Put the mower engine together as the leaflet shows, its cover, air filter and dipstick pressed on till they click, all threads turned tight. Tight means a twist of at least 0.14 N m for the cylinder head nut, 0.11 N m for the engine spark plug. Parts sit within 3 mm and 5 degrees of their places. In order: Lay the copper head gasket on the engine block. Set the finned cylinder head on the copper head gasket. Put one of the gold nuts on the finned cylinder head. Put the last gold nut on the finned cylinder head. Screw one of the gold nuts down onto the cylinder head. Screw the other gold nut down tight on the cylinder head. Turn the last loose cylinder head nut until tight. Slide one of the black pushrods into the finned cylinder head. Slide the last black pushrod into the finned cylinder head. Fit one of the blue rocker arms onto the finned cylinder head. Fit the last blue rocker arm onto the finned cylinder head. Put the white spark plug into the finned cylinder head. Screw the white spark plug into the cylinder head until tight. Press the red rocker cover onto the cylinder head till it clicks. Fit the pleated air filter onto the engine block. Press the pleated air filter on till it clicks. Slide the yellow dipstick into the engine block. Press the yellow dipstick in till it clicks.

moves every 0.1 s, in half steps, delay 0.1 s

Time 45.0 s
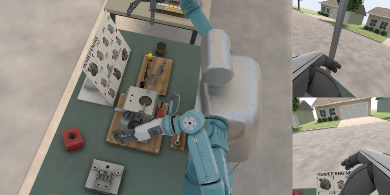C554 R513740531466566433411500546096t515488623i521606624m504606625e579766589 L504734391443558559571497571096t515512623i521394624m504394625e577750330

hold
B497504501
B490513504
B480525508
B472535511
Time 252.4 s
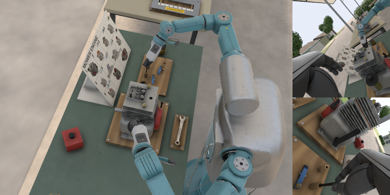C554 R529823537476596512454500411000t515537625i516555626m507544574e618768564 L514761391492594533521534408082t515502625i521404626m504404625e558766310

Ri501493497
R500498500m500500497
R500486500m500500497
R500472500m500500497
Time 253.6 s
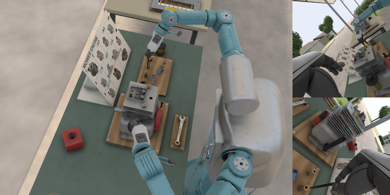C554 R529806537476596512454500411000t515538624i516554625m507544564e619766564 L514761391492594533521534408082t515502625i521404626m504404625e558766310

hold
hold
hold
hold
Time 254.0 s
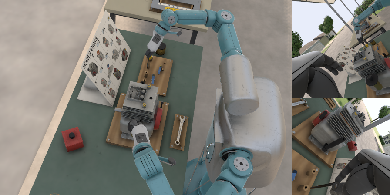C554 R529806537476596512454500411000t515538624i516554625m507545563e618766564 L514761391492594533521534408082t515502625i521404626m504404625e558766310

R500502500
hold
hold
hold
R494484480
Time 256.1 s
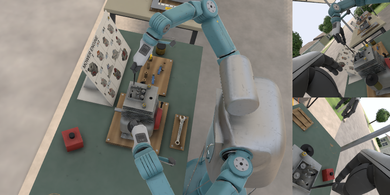C554 R510760472474596510455497411000t515538624i516554625m507545563e583729536 L514760391492594533521534408082t515502625i521404626m504404625e558766310

hold
hold
hold
hold
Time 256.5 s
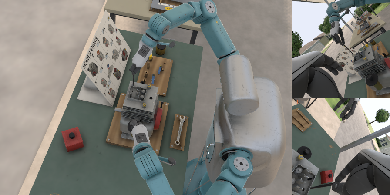C554 R509759470474596510455497411000t515538624i516554625m507545563e581728535 L514761391492594533521534408082t515502625i521404626m504404625e558766310

R500514502498500500500
R500526502
R500534502498500500500
R500534500
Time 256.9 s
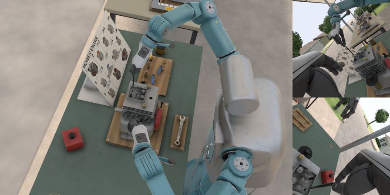C554 R509762470474596509455496411000t515538624i516554625m507545563e581730536 L514761391492594533521534408082t515502625i521404626m504404625e558766310

R500528500
R500520502499502498500
R500516502e500500500
R500514500500500500500
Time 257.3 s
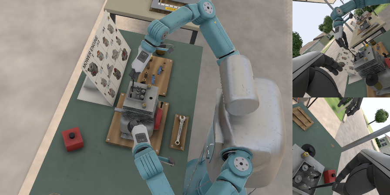C554 R509768470475596508454496411000t515538624i516554625m507545563e581732537 L514761391492594533521534408082t515502625i521404626m504404625e558766310

hold
R500502500
hold
hold
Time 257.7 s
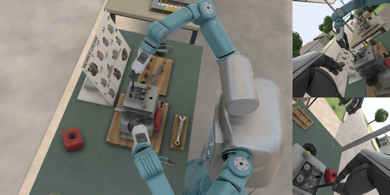C554 R509770470475597508454496411000t515538624i516554625m507545563e581732538 L514761391492594533521534408082t515502625i521404626m504404625e558766310

R500516500
R500532500
R500548500
R500554500
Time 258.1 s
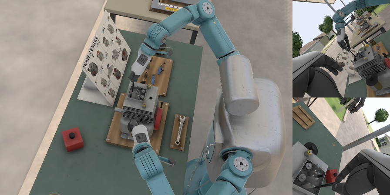C554 R509773470475596508454496411000t515538624i516554625m507545563e581733538 L514761391492594533521534408082t515502625i521404626m504404625e558766310

R500556500e497512505
R500552500500498500500e497508503
R500540500e495510503
R500528500
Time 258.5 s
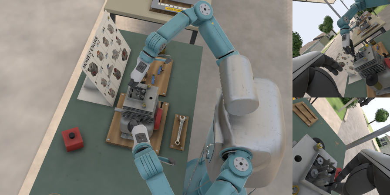C554 R509785470475596508455496411000t515538624i516554625m507545563e580736540 L513761391492594533521534408082t515502625i521404626m504404625e558766310

R500516500
hold
hold
hold
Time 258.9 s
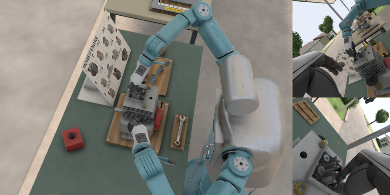C554 R509789470475596508455496411000t515538624i516554625m507545563e579738540 L513761391492594533521534408082t515502625i521404626m504404625e558766310

hold
hold
R500498500
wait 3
Rt500504499i500497499
Rt500501500i500499500
Rt500499500i500501500
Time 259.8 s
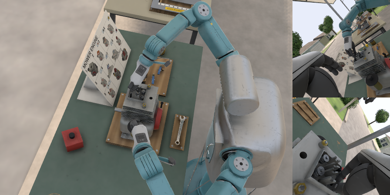C554 R509789470475596508455496411000t515538624i516554625m507545563e579738540 L514761391492594533521534408082t515502625i521404626m504404625e558766310

Rt500498500i500501500
Rt500498500i500502500
Rt500497500i499503500
Rt500496500i499503500
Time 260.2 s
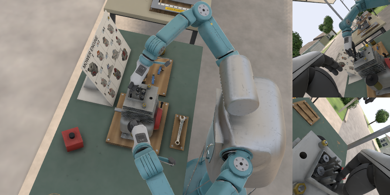C554 R509789470475596508455496411000t515536624i516556626m507545563e579738540 L514761391492594533521534408082t515502625i521404626m504404625e558766310

Rt501495500
Rt500495500
Rt500495501
R500492502t500495501
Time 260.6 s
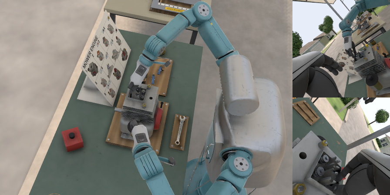C554 R509788470475596508455496411002t515535623i516559626m507545562e579738540 L513761391492594533521534408082t515502625i521404626m504404625e558766310

R500476502t500494501
R500464500
R500460498t500501500i500502499m500499503
R500468498i500502500m500499504
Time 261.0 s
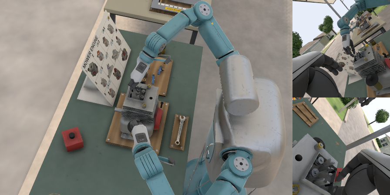C554 R509783470475596508455496411008t515529624i516559626m507545563e580737540 L514761391492594533521534408082t515502625i521404626m504404625e558766310

R500484500t500503500m500499508
Rm500500505
Rm500500504
Rm500500502
